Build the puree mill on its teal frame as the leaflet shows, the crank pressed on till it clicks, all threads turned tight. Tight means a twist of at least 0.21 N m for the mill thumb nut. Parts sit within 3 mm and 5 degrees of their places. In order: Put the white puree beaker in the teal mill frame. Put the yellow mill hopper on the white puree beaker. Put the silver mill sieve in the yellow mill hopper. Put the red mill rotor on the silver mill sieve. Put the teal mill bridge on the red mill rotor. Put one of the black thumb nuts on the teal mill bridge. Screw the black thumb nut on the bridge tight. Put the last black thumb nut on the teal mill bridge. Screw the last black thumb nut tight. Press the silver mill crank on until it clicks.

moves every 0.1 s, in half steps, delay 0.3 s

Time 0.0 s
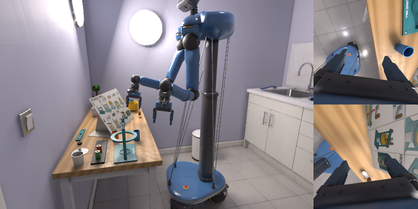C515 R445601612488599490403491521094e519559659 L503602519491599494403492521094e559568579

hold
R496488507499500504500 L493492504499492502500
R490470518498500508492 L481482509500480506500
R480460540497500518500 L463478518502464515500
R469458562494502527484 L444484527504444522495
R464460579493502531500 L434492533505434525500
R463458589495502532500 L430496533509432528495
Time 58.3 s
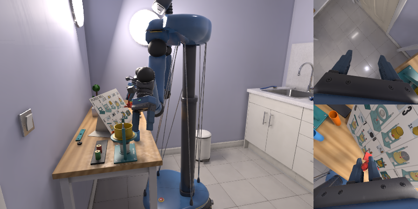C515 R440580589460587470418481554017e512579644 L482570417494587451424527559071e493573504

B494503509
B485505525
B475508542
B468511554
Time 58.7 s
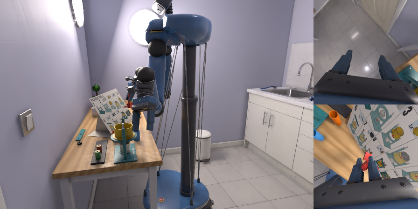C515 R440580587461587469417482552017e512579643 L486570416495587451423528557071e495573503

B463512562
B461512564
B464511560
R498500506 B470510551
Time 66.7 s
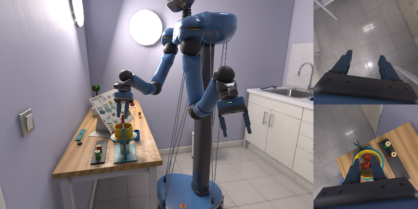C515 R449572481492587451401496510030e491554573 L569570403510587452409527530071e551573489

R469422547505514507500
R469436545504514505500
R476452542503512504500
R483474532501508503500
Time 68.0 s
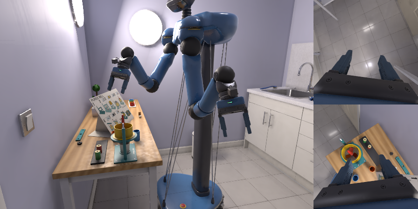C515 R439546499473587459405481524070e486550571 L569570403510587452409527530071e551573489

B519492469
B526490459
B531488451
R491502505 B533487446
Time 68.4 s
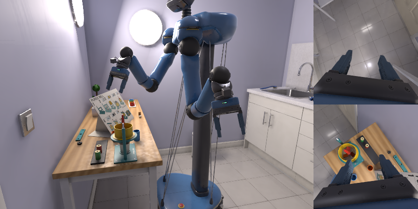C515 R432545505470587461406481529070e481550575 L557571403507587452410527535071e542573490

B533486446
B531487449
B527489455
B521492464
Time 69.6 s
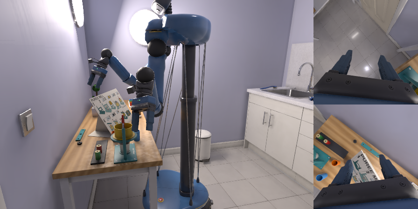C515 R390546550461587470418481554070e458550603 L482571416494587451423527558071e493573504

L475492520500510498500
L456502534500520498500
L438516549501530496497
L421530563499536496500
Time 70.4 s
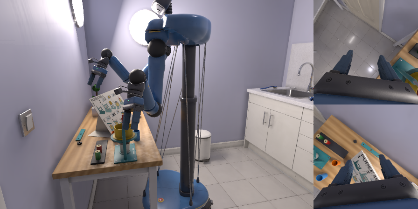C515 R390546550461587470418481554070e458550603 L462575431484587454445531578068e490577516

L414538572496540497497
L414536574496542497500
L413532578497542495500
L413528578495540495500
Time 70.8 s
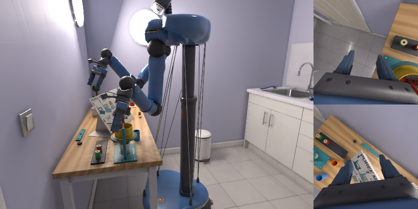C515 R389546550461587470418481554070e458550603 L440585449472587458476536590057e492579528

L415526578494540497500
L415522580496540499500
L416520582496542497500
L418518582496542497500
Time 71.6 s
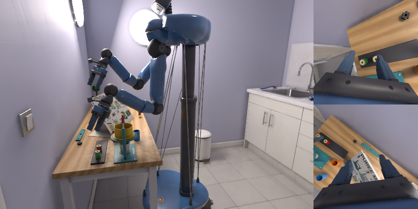C515 R389546550461587470418481554070e458550603 L405595483457586474532542585057e492579534

L428520586505540491500
L432520585507540491500
L438520584510538489500
L445520582514536488500
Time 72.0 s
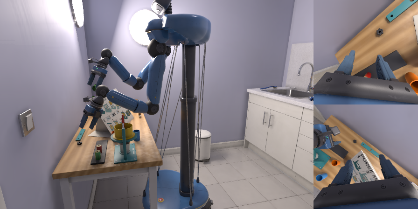C515 R389546550461587470418481554070e458550603 L388600502456589488558538572057e484578532

L447520579516536486500
L454520574519534485500
L458518572521532485500
L460518573522532487500
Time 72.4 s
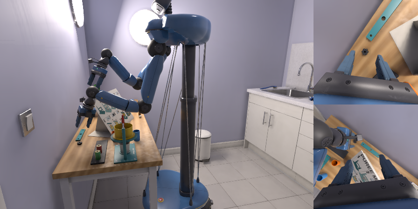C515 R389546550461587470418481554070e458550603 L375605521464593508580526555057e471575531

L461520571522532489500
L461526571524532490500
L464528565524528492500
L472528548517520495500
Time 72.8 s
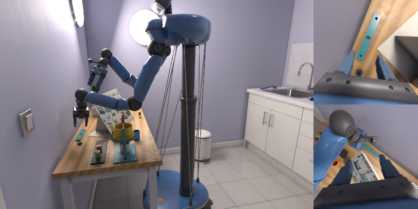C515 R389546550461587470418481554070e458550603 L365610539481592533594508533057e456570531

L483526530510514498500
L494514513506506499500
hold
hold
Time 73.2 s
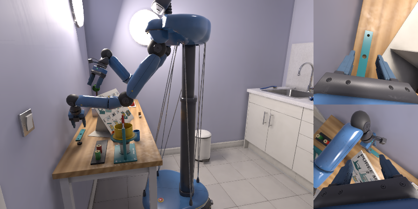C515 R389546550461587470418482554070e458550603 L360616548490589545598500520057e445563531

hold
L500500500
hold
L500502500
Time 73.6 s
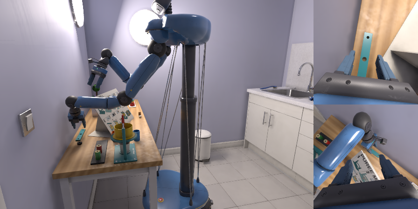C515 R389546550461587470418481554070e458550603 L360616548490588546598500520057e445563531

L502502498
hold
hold
hold
L500516500500500500497
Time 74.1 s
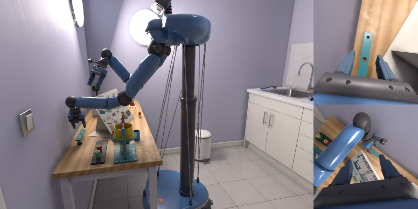C515 R389546550461587470418482554070e458550603 L360617548490588546598500520057e445563530

L502534500500500500488
L502544500
L502546500500500500487
L500536500
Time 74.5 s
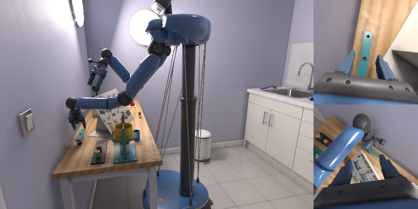C515 R389546550461587470418482554070e458550603 L360620548491588546598500520057e445563530

L500524500
L500512500
hold
hold
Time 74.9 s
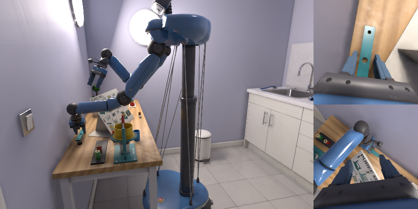C515 R389546550461587470418482554070e458550603 L360629548491588546598500520044e444562530

L502498500500500500477
hold
hold
L500500500
hold
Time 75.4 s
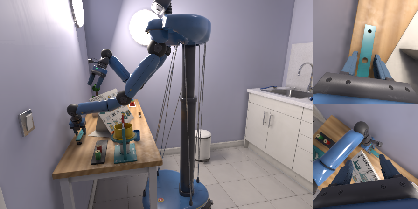C515 R389546550461587470418482554070e458550603 L360629548491588546598500520044e444562530

hold
hold
hold
L500478498498502502500
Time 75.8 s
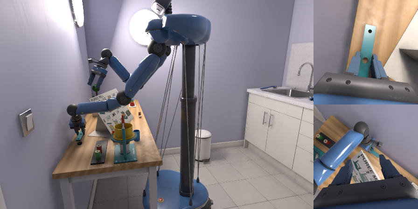C515 R389546550461587470418482554070e458550603 L360629548491588546598500520030e444562530

L500452498495504503500
L501422494491506507500
L504400484486510512500
L511392467479516519500
L520396450472520522500
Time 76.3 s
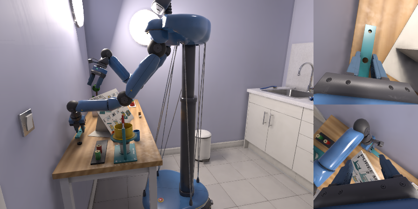C515 R389546550461587470418482554070e458550603 L360620547489590543598504517030e446564531

L529410430466524523500
L536424410460526522500
L542442397458532522500
L545456392456536520500
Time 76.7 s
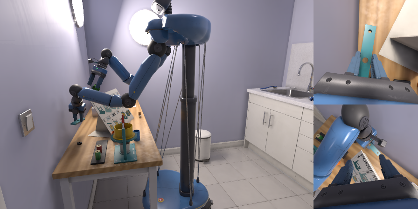C515 R389546550461587470418482554070e458550603 L364597537479594526598522500030e452567531

L547466390457540516500
L547474392457542514500
L547482392456544509500
L547486392457544505500
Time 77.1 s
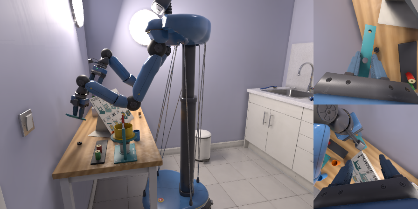C515 R389546550461587470418482554070e458550603 L374587514468595503589531466030e460571528

L547488394457544503500
L548490396455546501500
L552490403456546495500
L555488407459546492500
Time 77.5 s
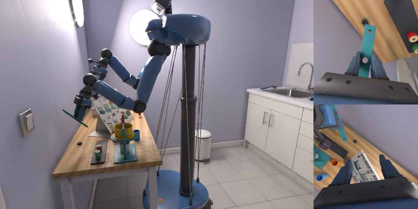C515 R389546550461587470418482554070e458550603 L384583490461591485570519431030e469574525

L556488414461546488500
L559488420462546484500
L560484426463546480500
L561484431465544478500
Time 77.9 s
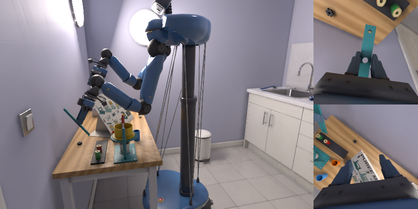C515 R389546550461587470418482554070e458550603 L396581470458586472541490409030e476576523

L562484437467546477500
L564482441470546473500
L565482443472546469500
L567480446472546469500
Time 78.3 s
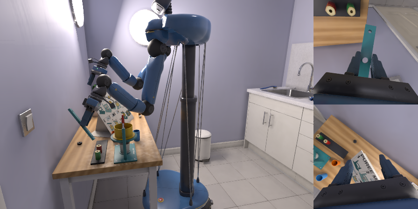C515 R389546550461587470418482554070e458550603 L410578454460584464503462408030e480576520

L568480450474546470500
L568482454477546468500
L566486456477546466500
L566488456479546464500
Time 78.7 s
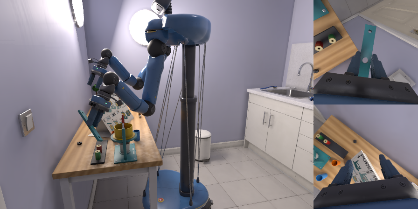C515 R389546550461587470418482554070e458550603 L425574442466585460462448423030e481576515

L564494455479546464500
L561500457481546465500
L556512462483546465500
L550524467485544467500
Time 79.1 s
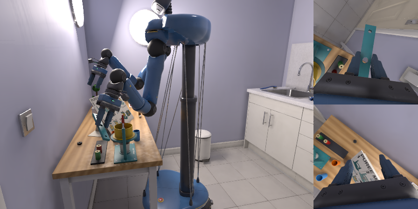C515 R389546550461587470418482554070e458550603 L441572431475586456422455456030e483574510

L534532479488532476500
L516532490492520485500
L504522499497510493500
hold
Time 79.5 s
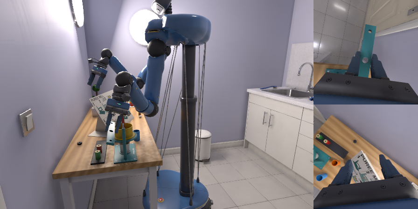C515 R389546550461587470418481554070e458550603 L450578424480587454406470484030e486575510

L500498502500500500500
hold
R502498500
R502490500e500490500 L500488500e500490500
R500474500e500474500 L500472500e500474500
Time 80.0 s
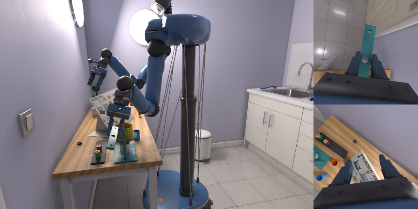C515 R389546550461587470418482554070e458550603 L450580424481587454405472487030e487575512

R500458500e498460500 L502458500e500462500
R502450502e496454497 L502450500e498458498
R502448502e496454497 L502446500e499458496
R500454500e498458500 L500452502e498458498
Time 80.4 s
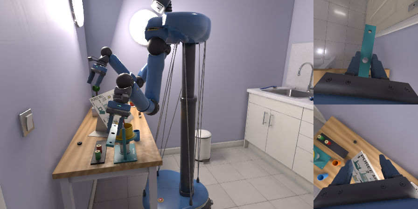C515 R389539550461587470418482554070e458545602 L450573424481587454405472487030e487570511

R500460500e500460500 L500460502e500460502
R500470500e504464503 L500470500e503462507
R500484500e505478505 L500484500e503474509
hold
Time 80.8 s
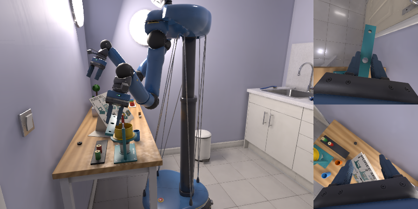C515 R389529550461587470418481554070e457535602 L450563424481587454405472487030e486561511

hold
hold
hold
hold
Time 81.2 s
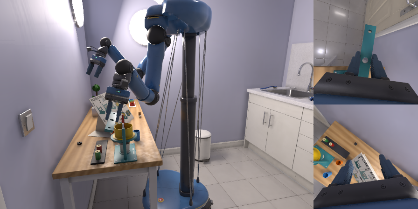C515 R389528550461587470418482554070e458533603 L450562424481587454405472487030e487558512

B502494500
B506481500
B512466499
B516455498
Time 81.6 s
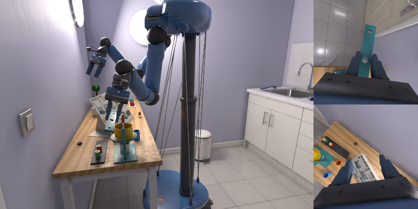C515 R389528551461587471418481554070e458532604 L450563425481587455405472487030e486558512

L497486520496500499500 B517452498
B516456499
B512467499
B506483500
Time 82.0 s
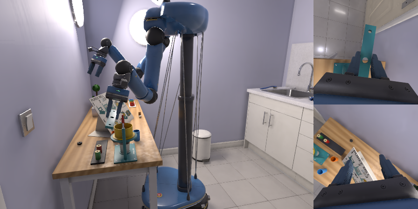C515 R385528569461587471418481554070e454532622 L446562443480587454405472487030e482558531

hold
hold
hold
L500498502
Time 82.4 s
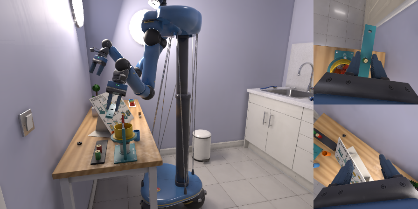C515 R382528582461587470418482554070e452532633 L443561456481586453405472488030e480558542

hold
hold
hold
hold
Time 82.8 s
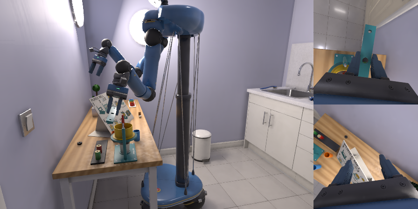C515 R383528578461587471418481554070e452532631 L444562453480587454405472488030e480558540

hold
hold
L504494513500498498500 B500500500
L507486537499496492500
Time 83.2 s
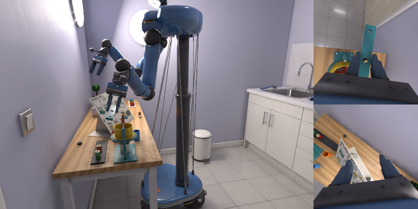C515 R383528579461587471418481554070e452532632 L444562453480587454405472488030e480558541

L513494563500492486500
L520510582501490480500
L526524585502492474500
L525532577502494470500
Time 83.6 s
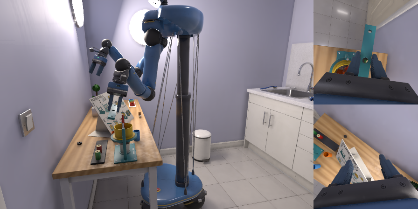C515 R383528579461587471418481554070e452532632 L445561460487588453404477484030e481559545

L518532555502498476500
L511526532500500484500
L504514515
L501504506
